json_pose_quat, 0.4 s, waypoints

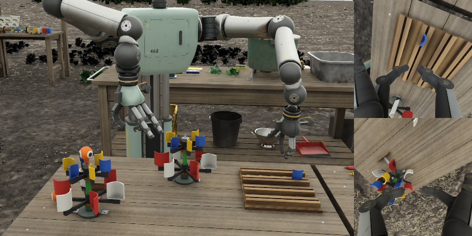R 553 -290 1134, -1 0 -100, 82 57 -1, 34, tips 0 -27 129, 23 102 129, 0 25 131, -23 101 131. L 591 294 979, -13 3 -99, 97 -21 -14, 17, tips 0 18 145, 23 -103 129, 0 -17 147, -23 -103 129. Base. Camera 1660 -600 1550, -87 37 -31, 39 92 1
{"right": {"position": [0.553, -0.290, 1.134], "rotation": [0.004, -0.466, -0.885, 0.004], "gripper": 0.034, "thumb": [0.000, -0.027, 0.129], "index": [0.023, 0.102, 0.129], "middle": [0.000, 0.025, 0.131], "ring": [-0.023, 0.101, 0.131]}, "left": {"position": [0.591, 0.294, 0.979], "rotation": [0.054, -0.777, -0.626, 0.042], "gripper": 0.017, "thumb": [0.000, 0.018, 0.145], "index": [0.023, -0.103, 0.129], "middle": [0.000, -0.017, 0.147], "ring": [-0.023, -0.103, 0.129]}, "base": [0.000, 0.000, 0.000]}

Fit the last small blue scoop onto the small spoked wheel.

{"right": {"position": [0.554, -0.290, 1.134], "rotation": [0.003, -0.459, -0.888, 0.005], "gripper": 0.035, "index": [0.023, 0.102, 0.130], "middle": [0.000, 0.026, 0.130], "ring": [-0.023, 0.103, 0.129]}, "left": {"position": [0.621, 0.342, 0.938], "rotation": [0.043, -0.820, -0.570, 0.031], "index": [0.023, -0.103, 0.130], "middle": [0.000, -0.016, 0.147]}}
